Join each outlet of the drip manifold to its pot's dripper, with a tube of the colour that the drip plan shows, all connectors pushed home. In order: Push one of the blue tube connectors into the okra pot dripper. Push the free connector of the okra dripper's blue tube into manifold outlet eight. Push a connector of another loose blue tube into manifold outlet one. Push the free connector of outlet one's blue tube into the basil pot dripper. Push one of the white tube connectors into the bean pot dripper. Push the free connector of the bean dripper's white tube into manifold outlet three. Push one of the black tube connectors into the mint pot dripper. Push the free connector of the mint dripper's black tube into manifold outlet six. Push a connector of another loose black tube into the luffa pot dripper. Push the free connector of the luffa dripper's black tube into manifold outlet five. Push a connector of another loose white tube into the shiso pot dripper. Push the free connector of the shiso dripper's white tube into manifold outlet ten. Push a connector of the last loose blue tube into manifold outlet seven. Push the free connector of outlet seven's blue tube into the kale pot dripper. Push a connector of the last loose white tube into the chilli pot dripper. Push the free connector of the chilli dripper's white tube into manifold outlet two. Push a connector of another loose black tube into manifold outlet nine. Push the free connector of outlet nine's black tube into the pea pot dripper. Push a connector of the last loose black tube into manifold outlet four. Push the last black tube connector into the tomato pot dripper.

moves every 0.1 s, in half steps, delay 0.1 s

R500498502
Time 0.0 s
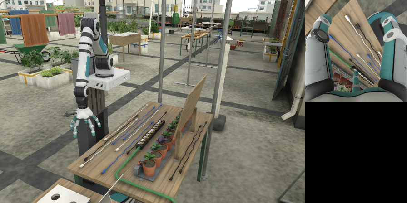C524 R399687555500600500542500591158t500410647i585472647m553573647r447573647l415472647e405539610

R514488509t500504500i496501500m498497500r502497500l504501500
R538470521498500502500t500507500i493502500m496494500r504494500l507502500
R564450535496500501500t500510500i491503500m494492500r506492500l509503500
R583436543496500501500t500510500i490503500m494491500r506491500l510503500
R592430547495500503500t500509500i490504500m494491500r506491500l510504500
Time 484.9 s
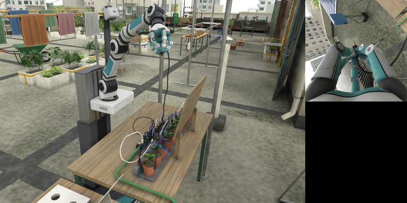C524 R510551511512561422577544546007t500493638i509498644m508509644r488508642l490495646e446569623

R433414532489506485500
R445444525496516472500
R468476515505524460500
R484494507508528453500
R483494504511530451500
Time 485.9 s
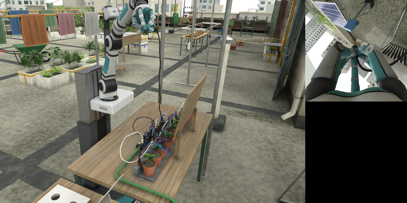C524 R492531519517555418597478504007t500493638i509498644m508509644r488508642l490495646e436564630

R478494505512528454500
R479494503512530454500
R479494502513530452500
R479494502510530453500
R477494503510532453500
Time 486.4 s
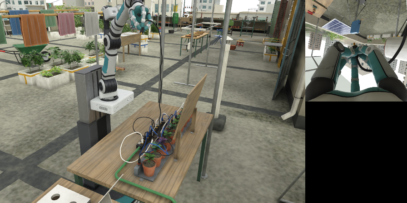C524 R488530519518557420579443478007t500493638i509498644m508509644r488508642l490495646e434564631

R477494501512532454500
R478496499512532454500
R480498498512532454500
R478496497512532454500
R478496497512530454500
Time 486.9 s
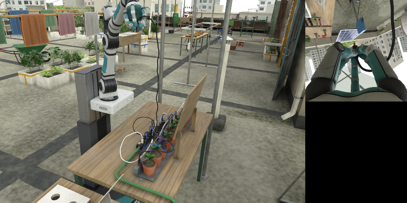C524 R482529519519557420537421452007t500493638i509498644m508509644r488508642l490495646e432563632

R480498498512530454500
R479498495512532456500
R479498495512534456500
R479498495512534454500
R480498496512532454500
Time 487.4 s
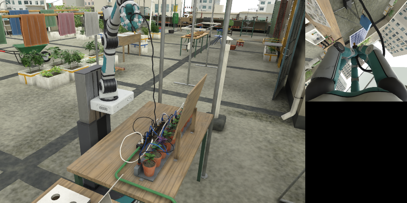C524 R477528518520558421486422439007t500493638i509498644m508509644r488508642l490495646e430563631

R481498494512532456500
R479498493512532456500
R481500494512532454500
R481500494512530457500
R488498497508520475500
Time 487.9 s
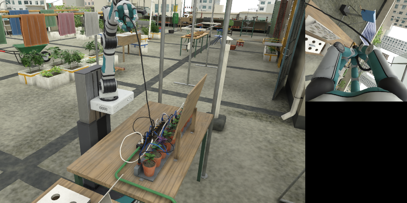C524 R472528516521559422438446443007t500493638i509498644m508509644r488508642l490495646e429563631

hold
R500500500500500498500
hold
R496498501
hold
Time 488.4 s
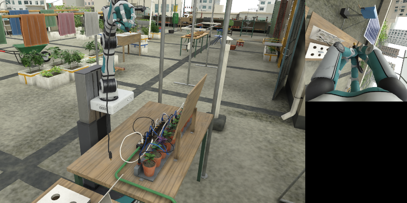C524 R471529515522559422427456447007t500493638i509498644m508509644r488508642l490495646e429563630

R494498501502508490500
R488498497508520473500
R483498494511530459500
R479500493512534456500
R479498495514532456500
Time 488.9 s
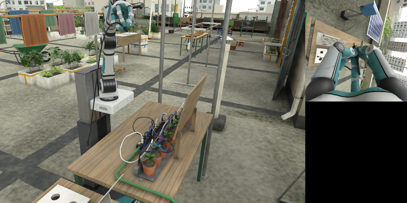C524 R469528514522559422412477458007t500493638i509498644m508509644r488508642l490495646e428563630

R478498497514532456500
R480498496512534456500
R480496498512534456500
R482496498511530459500
R484498498510524465500
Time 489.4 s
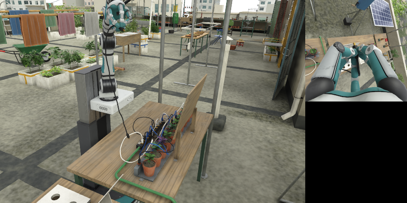C524 R464528513523559423403516484007t500493638i509498644m508509644r488508642l490495646e427563630

R490498500507516477500
hold
R498498502
hold
R498498502500500500500
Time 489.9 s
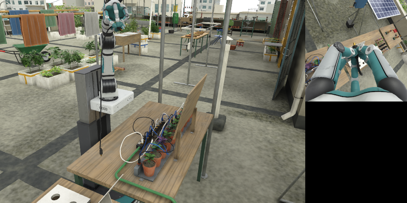C524 R462528513524559423406534497007t500493638i509498644m508509644r488508642l490495646e426563629

B499500500
B493503500
B482509500
B469516500
B459521500
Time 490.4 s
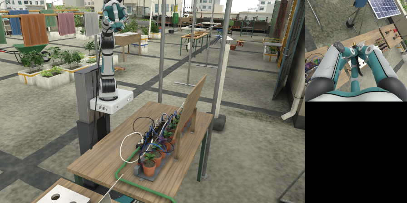C524 R460529514523560423406534497007t500493638i509498644m508509644r488508642l490495646e424563632

B451524500
B446526501
R502502498 B444527501
B446526500
B450524500
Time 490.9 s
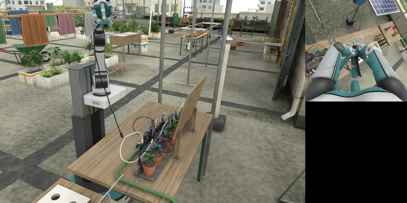C524 R441528538524559423406534497007t500493638i509498644m508509644r488508642l490495646e405563655

B457521500
B466517500
B477512500
B489506500
hold
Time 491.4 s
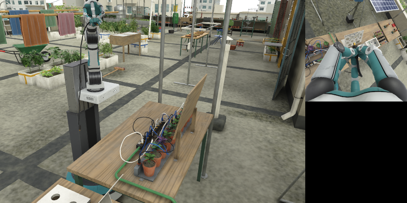C524 R425527558524559423406534497007t500493638i509498644m508509644r488508642l490495646e390563673

hold
hold
hold
hold
hold
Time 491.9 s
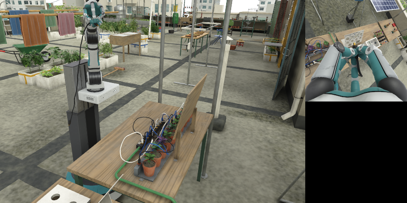C524 R426528557524560423406534497007t500493638i509498644m508509644r488508642l490495646e390563674

hold
hold
hold
R498500502
R498508502e500508500
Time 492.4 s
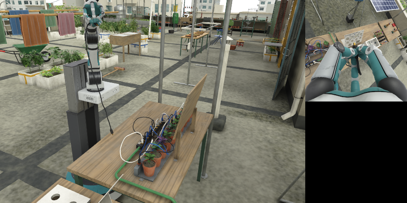C524 R426528557524559423406534497007t500493638i509498644m508509644r488508642l490495646e390563674

R498516502e500520498
R500524502e500530498
R500532502e500536498
R500540502e500540502
R498548502e498540510
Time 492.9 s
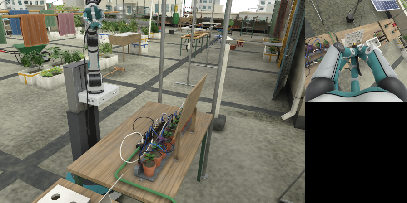C524 R426534557524559423406534497007t500493638i509498644m508509644r488508642l490495646e390568674

R498552502e495538515
R498546502e498540508
R500540502e500542498
R500538500e501542496
R500540500e500540500
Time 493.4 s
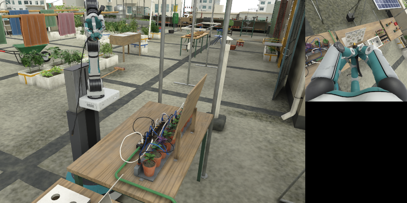C524 R426547558524559423406534497007t500493638i509498644m508509644r488508642l490495646e389579676

R498538502e500540500
R498540502e500540500
R498538502e500542498
R500536502e501542496
R500540502e500540500
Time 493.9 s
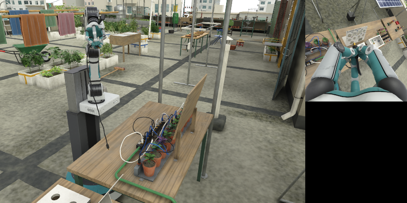C524 R426558557524559423406534497007t500493638i509498644m508509644r488508642l490495646e389590676

R498540500e500540500
R498538502e500540498
R498538502e500542500
R500538502e500542498
R500540502e500542500
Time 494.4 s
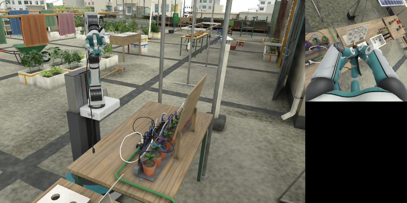C524 R426570557524559423406534497007t500493638i509498644m508509644r488508642l490495646e389604676

R500542500e500542500
R498540500e500542500
R498538502e500540498
R498538502e500542498
R500538502e500542498
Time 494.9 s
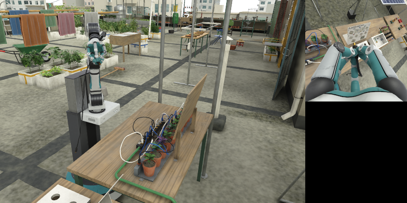C524 R426580557524559423406534497007t500493638i509498644m508509644r488508642l490495646e389612676

R500540502e500542500
R500540502e500542498
R498540500e500542498
R498538500e501542496
R498532502e503544488
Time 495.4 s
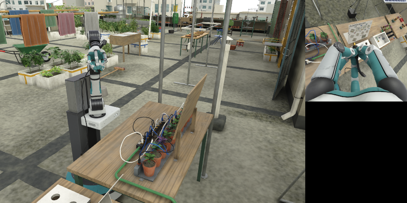C524 R426591557524559423406534497007t500493638i509498644m508509644r488508642l490495646e389624676

R500522502e505538485
R500512500e502522490
Re500506500
R498500502
hold
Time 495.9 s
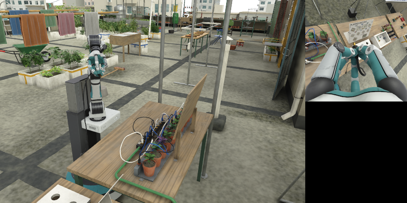C524 R426596557524559423406534497007t500493638i509498644m508509644r488508642l490495646e390632674

hold
hold
hold
R505520522505498503500
R510544545511494507500
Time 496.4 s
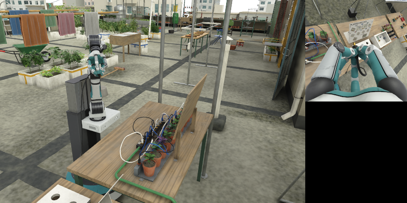C524 R426597558524560424406534497007t500493638i509498644m508509644r488508642l490495646e389631676

R519558570509484516500
R527570582506474528500
R532574587501470531500
R536574586499466531500
R544572577497462532500
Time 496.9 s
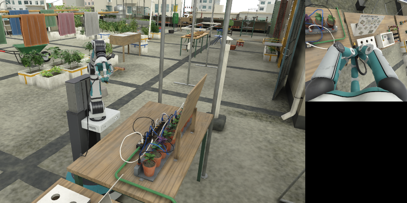C524 R432613575524568430403517482007t500493638i509498644m508509644r488508642l490495646e383628696

R557570564497460532500
R575568548495458532500
R586566538493456529500
R592562537492454529500
R593558543490454526500
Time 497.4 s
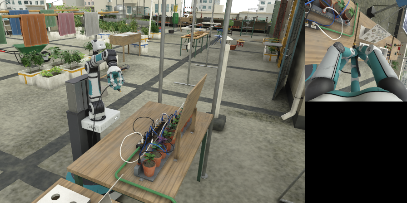C524 R452634593529572437419484444007t500493638i509498644m508509644r488508642l490494646e376629706

R591554551490454525500
R587552558488454524500
R582552563488454524500
R577552568487454522500
R574552572487454522500
